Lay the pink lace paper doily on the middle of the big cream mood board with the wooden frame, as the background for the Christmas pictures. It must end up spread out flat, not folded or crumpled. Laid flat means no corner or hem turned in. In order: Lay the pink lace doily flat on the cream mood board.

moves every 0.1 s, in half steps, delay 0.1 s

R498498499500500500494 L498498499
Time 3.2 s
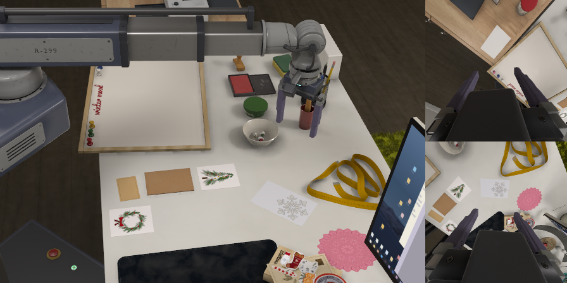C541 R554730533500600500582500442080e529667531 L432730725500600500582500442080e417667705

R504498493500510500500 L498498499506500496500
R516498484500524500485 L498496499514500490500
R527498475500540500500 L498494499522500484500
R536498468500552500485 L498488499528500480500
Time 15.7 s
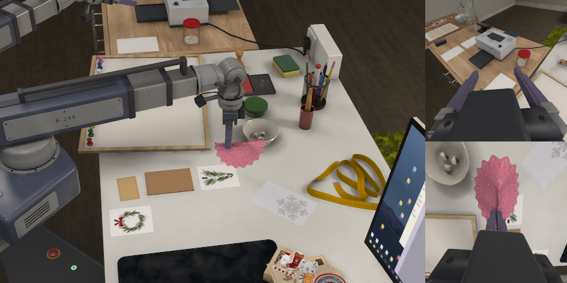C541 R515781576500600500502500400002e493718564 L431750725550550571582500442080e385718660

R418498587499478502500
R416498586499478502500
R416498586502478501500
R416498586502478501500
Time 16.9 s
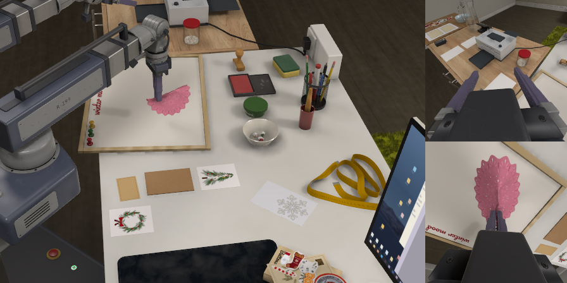C541 R462781629500600500547499412002e450718606 L431750725550550571582500442080e385718660

R420498583501480503500
R436498565501484503500
R455498546502488501500
R477498524
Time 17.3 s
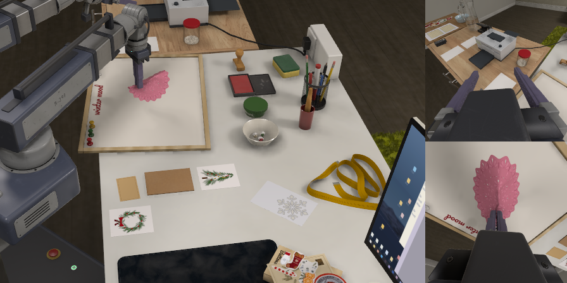C541 R447781644500600500558500419002e438718620 L431750725550550571582500442080e385718660

R493498508500498500500
hold
hold
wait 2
R501508498e501510498 L501508498e500510500
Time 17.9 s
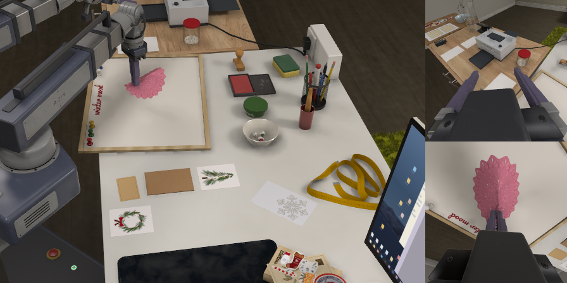C541 R445781646500600500560500420002e435718623 L431750725550550571582500442080e385718660

R499524497e501526498 L501524498e500526500
R498542499e501540498 L500542500e502540501
R500552500e500546500 L500552500e501546503
R500556500e502546501 L500554500e501546503
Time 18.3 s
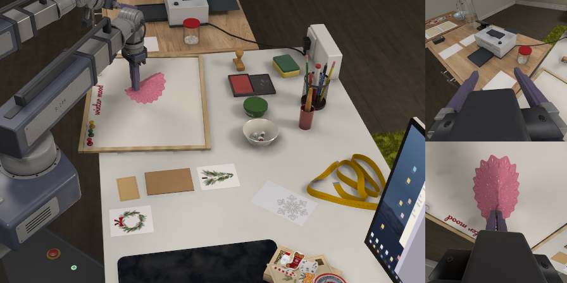C541 R445787645500600500560500420002e435723622 L431756725550550570582500442080e385723660

R500556500e502546501 L500552500e501546503
R500548500e500546500 L500544500e498546499
R500534500e500536500 L498528499e497536497
hold
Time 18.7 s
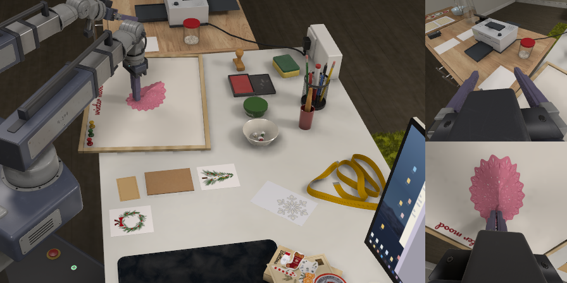C541 R445797646500600500560500420002e435733622 L431766725550550570582500442080e386733660

L501498498
hold
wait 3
R500500500 L498500499
R500502500 L498502499
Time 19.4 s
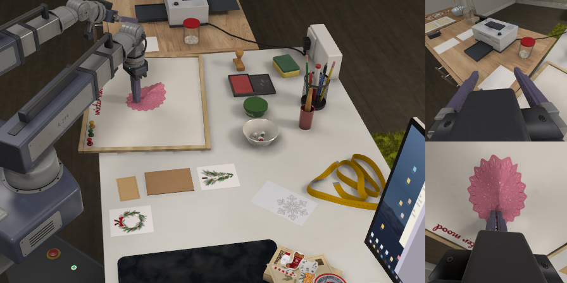C541 R445798646500600500560500420002e435735622 L431767725550550571582500442080e385735660

R500504500 L500504500
R501504498
L500502500
hold
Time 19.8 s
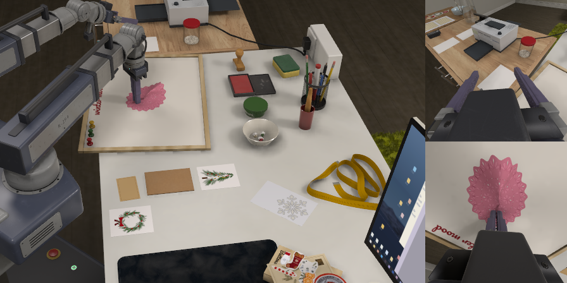C541 R445799646500600500560500420002e435736622 L431767725550550571582500442080e385736660

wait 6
R500498500500500500528
hold
hold
hold
hold
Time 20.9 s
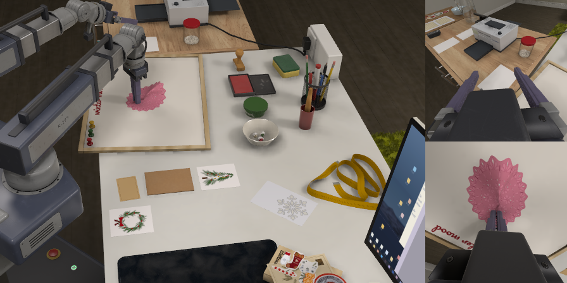C541 R445799646500600500560500420002e436736622 L431768725550550571582500442080e385736660

hold
hold
hold
L500498500
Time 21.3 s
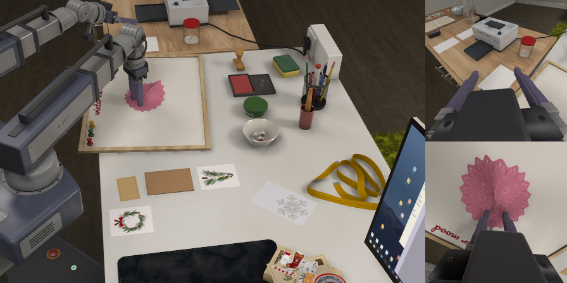C541 R446799645500600500560500420029e436736622 L431767725550550571582500442080e385736660

hold
hold
hold
hold
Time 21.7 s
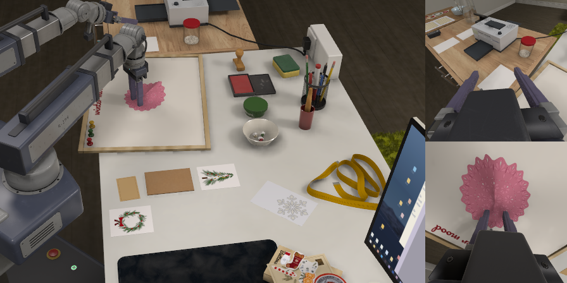C541 R446799645500600500560500420029e436736622 L431767725550550571582500442080e385736660

R498494499 L500492500
R498482499e500482500 L500480500e500482500
R500464500e502466501 L501464498e500466500
R500450500e502456501 L501450498e501456498
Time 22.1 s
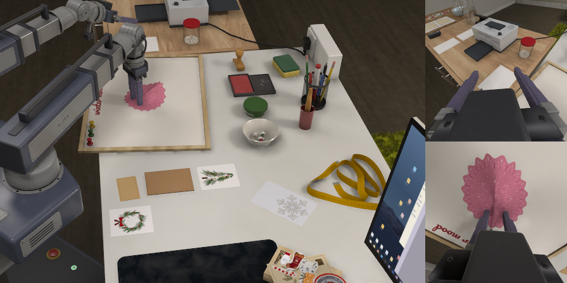C541 R445797646500600500560500420030e435735622 L431766725550550571582500442080e385735660

R500440500e502452501 L501440498e499452497
R500438500e500454500 L500438500e497454497
R500438500e502454501 L500442500e499454497
R501438498e500454500 L500444500e498454499
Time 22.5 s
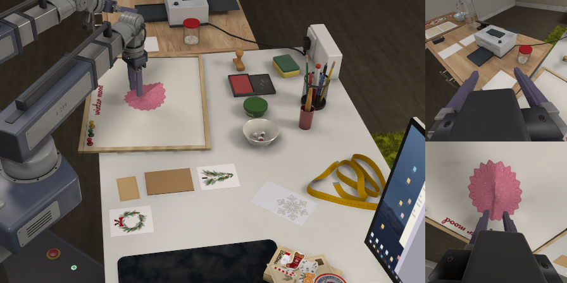C541 R445788646500600500560500420030e435725622 L431756725551549571582500442080e385725660

R501438498e500454500 L500446500e500454500
R500438500e500454500 L500446500e498454499
R498438499e500454500 L500446500e500454500
R498442499e500454500 L498448499e500454500
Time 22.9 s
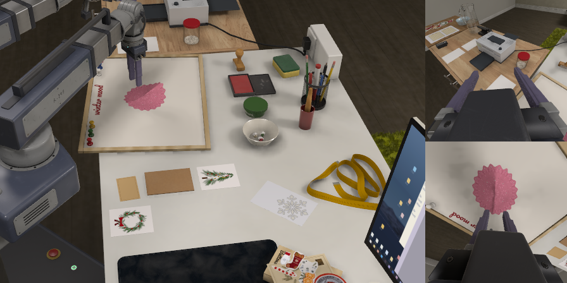C541 R446778646500600500560500420030e436715622 L431746725551548571582500442080e385715660

R500450500e502454501 L499458497e501454503
R500468500e502470501 L501474498e501470503
hold
hold
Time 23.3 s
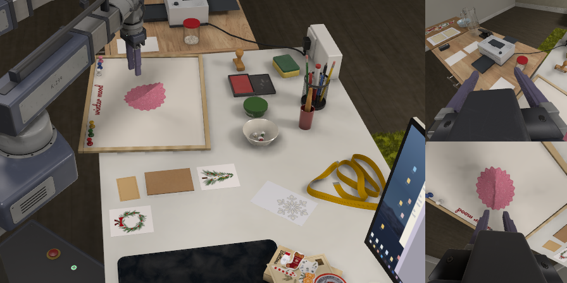C541 R445769646500600500560500420030e435706622 L431737725550550571582500442080e385706660

hold
hold
hold
hold
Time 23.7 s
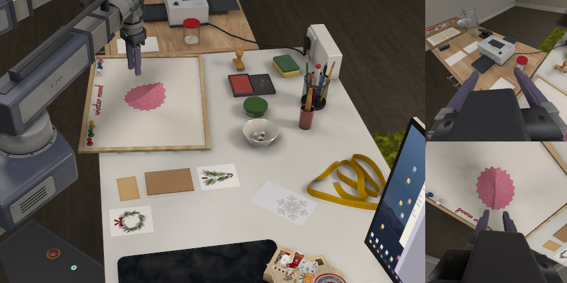C541 R445769646500600500560500420030e435706622 L431738725550550571582500442080e385706660

hold
hold
hold
hold
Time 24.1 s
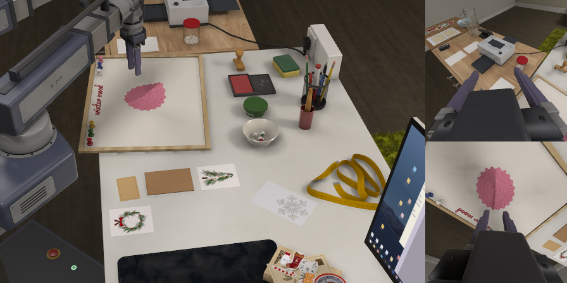C541 R445769646500600500560500420030e435706622 L431738725550550571582500442080e385706660

hold
hold
hold
hold
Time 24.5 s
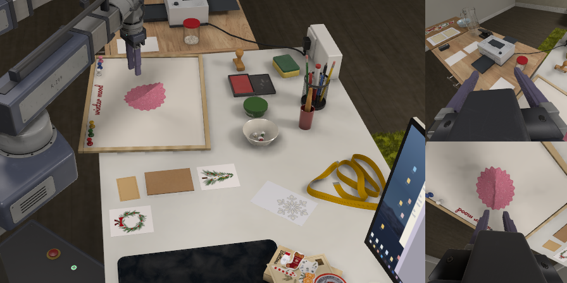C541 R445769646500600500560500420030e435706622 L431738725550550571582500442080e385706660

done
